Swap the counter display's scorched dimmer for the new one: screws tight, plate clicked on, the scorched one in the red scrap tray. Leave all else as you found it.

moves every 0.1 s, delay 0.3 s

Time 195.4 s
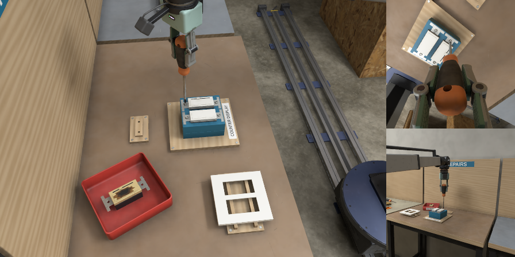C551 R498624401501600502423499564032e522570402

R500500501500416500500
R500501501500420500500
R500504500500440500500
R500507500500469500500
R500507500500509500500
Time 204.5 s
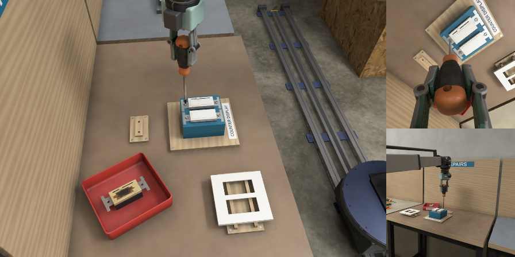C551 R498624402500600497590499457032e523571405

R500500499500416500500
R500500499500416500500
R500500499500416500500
R500500499500416500500
R500499499500416500500
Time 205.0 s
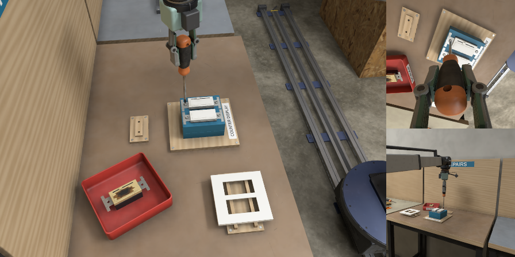C551 R498624402502600499572499569032e521570404

R500499499500416500500
R500500500500415500500
R501500500500415500500
R501500500500416500500
R501500500500416500500
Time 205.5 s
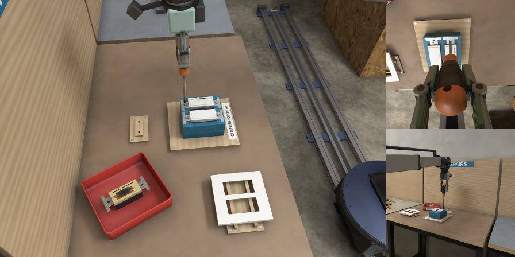C551 R498624401502600501469499595032e521570402

R501499500500416500500
R500500500500416500500
R500500500500416501500
R500500501500416501500
R500500501500420501500
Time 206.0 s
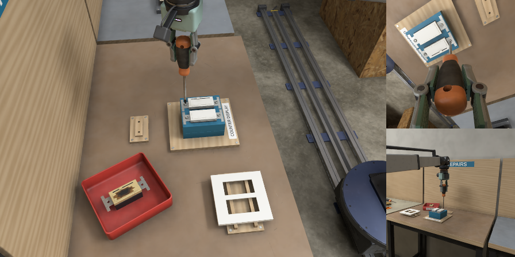C551 R498624401500600502403499524032e523570402

R501503501500440500500
R500507500500469500500
R500507500500509500500
R500505499500544500500
R499503499500567500500
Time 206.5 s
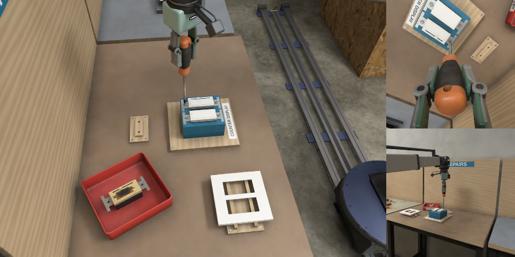C551 R498624402497600501436499423032e524571403

R499503499500579500500
R499503499500583500500
R499503500500585500500
R499503500500585500500
R499503500500585500500
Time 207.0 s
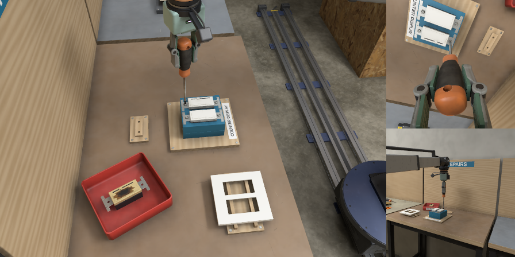C551 R498625402498600502406499465032e523572402

R499503500500585500500
R499503500500585500500
R499503500500586500500
R499503500500586500500
R500503501500586500500
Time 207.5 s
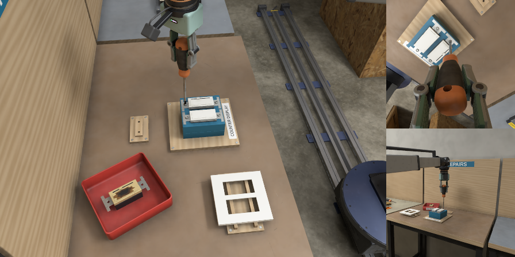C551 R498625401501600502427499568032e522572402

R500503501500585500500
R500503501500585500500
R500503500500585500500
R500503500500585500500
R500503500500585500500
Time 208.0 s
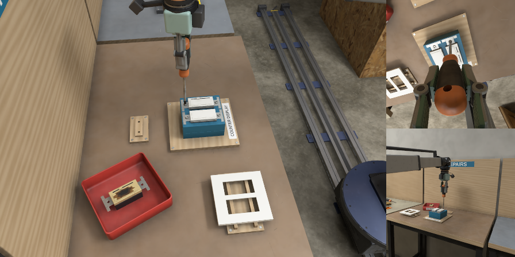C551 R498625402502600500530499595032e521572403

R500503501500586500500
R500503501499586500500
R500503500499586500500
R500503500500581500500
R500503500500560500500
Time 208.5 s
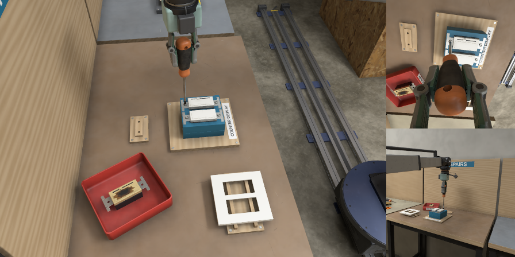C551 R498625402501600498599499514032e522572404

R500503500500536500500
hold
hold
hold
hold
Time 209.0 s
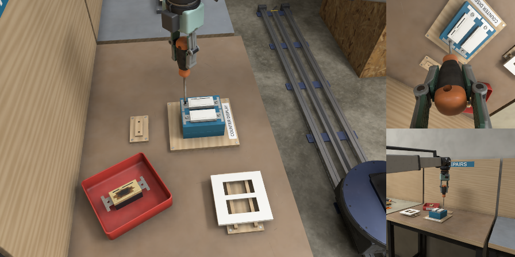C551 R498625402499600498569499428032e523572404

R500499500
R500495500500497500500
R500495500500476500500
R500495500500451500500
R499497500500431500500
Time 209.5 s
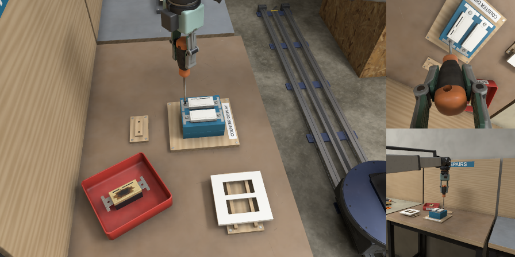C551 R498625402499600498567499426032e523572404

R499499500500421500500
R499499500500418500500
R500499500500417500500
R500500499500416500500
R500500499500416500500
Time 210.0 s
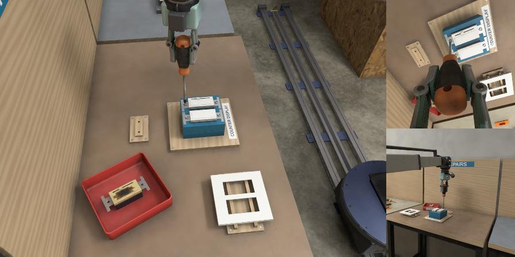C551 R498624402501600498600499498032e522571404

R500500499500416500500
R500500499500416500500
R500500499500416500500
R500500499500415500500
R500500500500415500500
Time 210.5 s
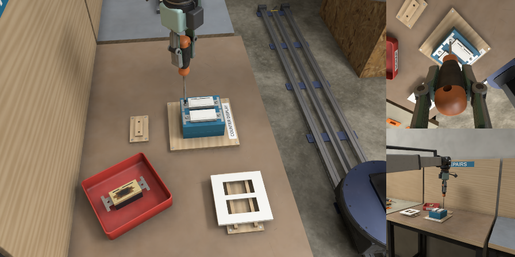C551 R498624402502600499546499589032e521571403

R500500500500416500500
R500500500500416500500
R501499500501416500500
R501499500501416500500
R501499500500416500500
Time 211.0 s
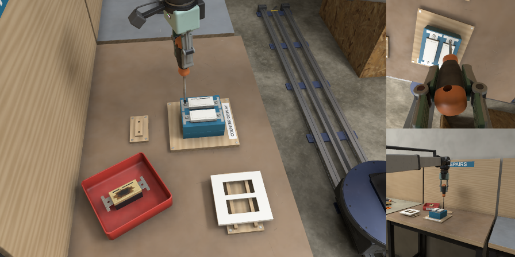C551 R498624402501600502439500580032e521571402

R501500500500416500500
R500500500500416500500
R500500500500415500500
R500500501500420500500
R500504501500440500500
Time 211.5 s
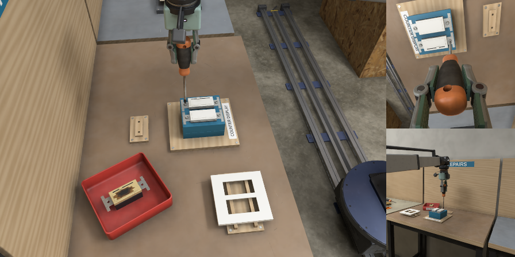C551 R498624401499600502402499480032e523571402

R501507501500469500500
R500507500500510500500
R500504499500544500500
R499504499500568500500
R499503499500579500500
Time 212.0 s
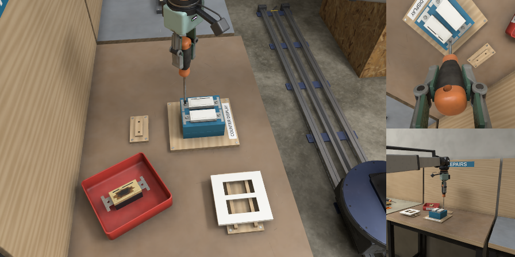C551 R498625402498600501439499421032e524571403

R499503499500583500500
R499503500500584500500
R499503500500585500500
R499503500500585500500
R499503500500585500500
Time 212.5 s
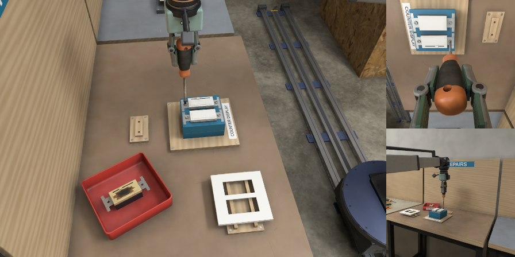C551 R498625401499600503400499509032e523572402

R499503500500585500500
R499503500500585500500
R500503500500585500500
R500503500500585500500
R500503501500585500500
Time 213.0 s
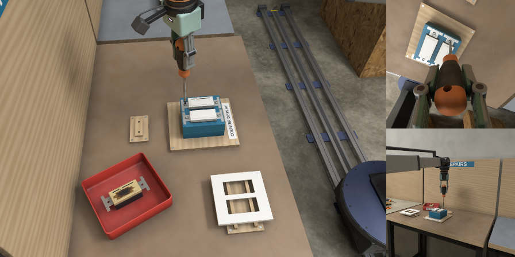C551 R498625402502600502454499589032e521572402

R500503501500585500500
R500503501500585500500
R500503500500586500500
R500503500500586500500
R500503500500586500500
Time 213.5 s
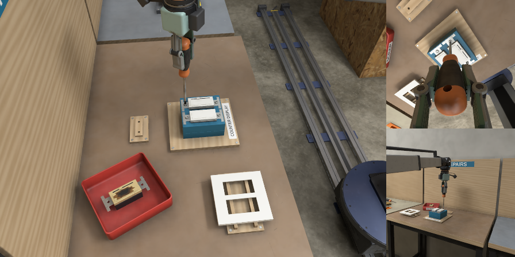C551 R498625402502600499560499580032e521572403

R500503500500585500500
R500503500499585500500
R500502500499581500500
R500499500499560500500
R500495500500532500500
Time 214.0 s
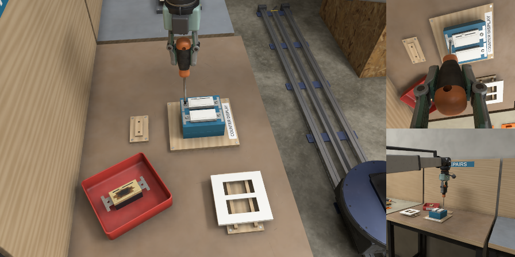C551 R498625402500600498598499480032e522572404

R500495500500491500500
R500495500500457500500
R500497500500433500500
R499499500500422500500
R499499500500418500500
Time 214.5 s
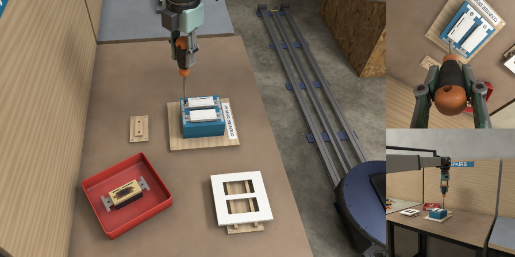C551 R498625402499600498576499435032e523571404

R499500500500417500500
R500500500500416500500
R500500499500416500500
R500500499500416500500
R500500499500416500500
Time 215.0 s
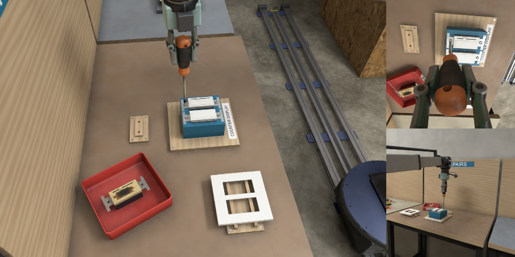C551 R498624402501600498595499531032e522571404

R500500500500416500500
R500499500500416500500
R500499499500416500500
R500499499500415500500
R501500499501415500500
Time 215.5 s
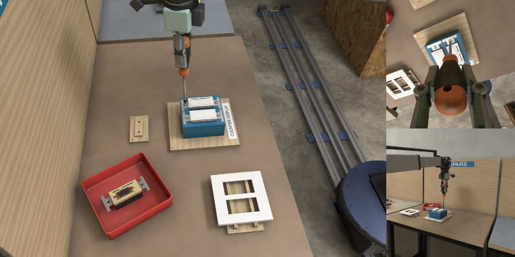C551 R498624402502600500502500600032e521571403

R501500500501415500500
R501500500500416500500
R501500500500416500500
R501500501500416500500
R501500501500416500500
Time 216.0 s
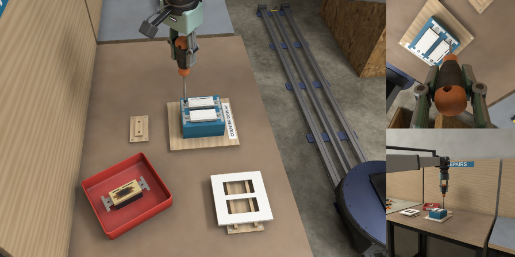C551 R498624401500600503411499545032e522571401

R500499501500416500500
R500499500500420500500
R500499500500441500500
R500500500500465500500
hold
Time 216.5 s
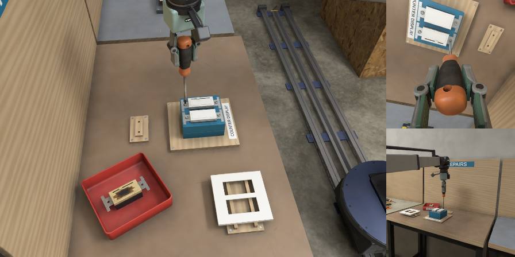C551 R498624402498600502420499440032e524571402

hold
hold
hold
R500503500
R500507500500503500500
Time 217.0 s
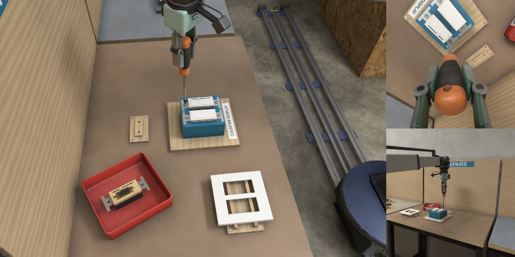C551 R498624402498600501442499419032e524571403

R500507500500523500500
R500505500500546500500
R500503499500566500500
R500503499500575500500
R499503499500579500500
R499503500500580500500
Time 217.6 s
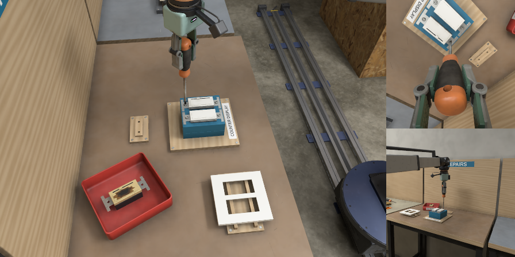C551 R498625402498600501423499437032e524572402

R499502500500581500500
R499502500500581500500
R499502500500581500500
R499502500500581500500
R499502500500581500500
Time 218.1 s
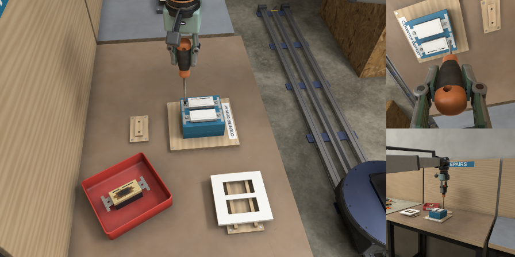C551 R498626401500600503403499524032e523572402

R499502500500581500500
R500502500500581500500
R500502501500581500500
R500502501500582500500
R500503501500578500500
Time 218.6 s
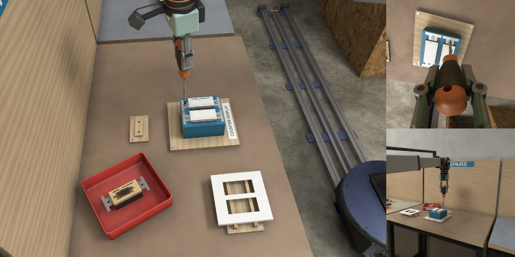C551 R498626401503600501485499599032e521572402

R500503500500559500500
R500503500500536500500
R500503500500518500500
hold
hold
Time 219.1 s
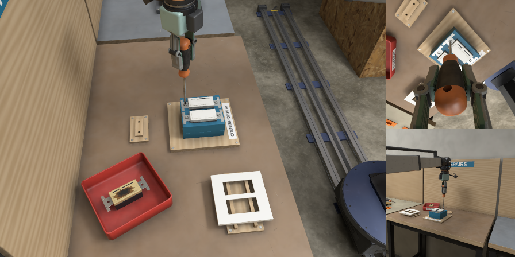C551 R498626402502600499570499571032e521572404

hold
R500503500500498500500
R500502500500493500500
R500500500500492500500
R499496500
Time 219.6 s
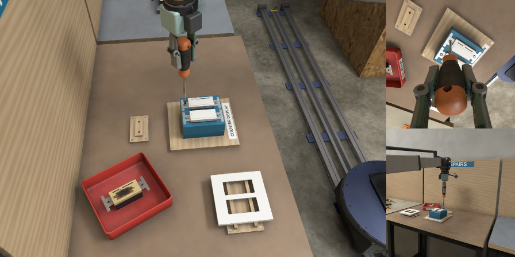C551 R498626402502600499576499565032e521572404

R499489500
R501483501498497501500
R508484507489487507500
R516490513479474514500
R523498519471465522500
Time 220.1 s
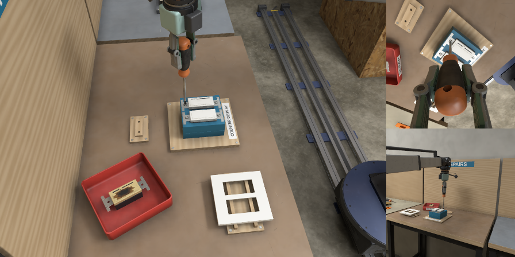C551 R498625402502600499571499570032e521571404

R527503522469461529500
R528508523469462536500
R530511525471465541500
R531515527474470547500
R532519528478477550500
